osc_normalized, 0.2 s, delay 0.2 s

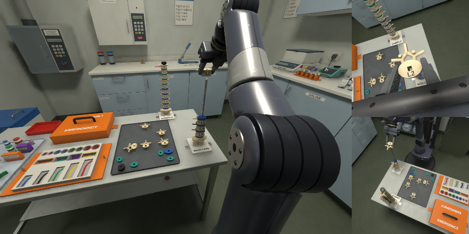R 544 -106 412, 64 0 -77, 0 -100 0, 43. Base. Head -12 32. Camera 28 134 540, 83 -18 -53, -21 -98 0

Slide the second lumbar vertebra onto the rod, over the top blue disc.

[0.000, 0.000, 0.000, 0.000, 0.000, 0.000, 0.40, 0.000, 0.000, 0.000, 0.000, 0.000]
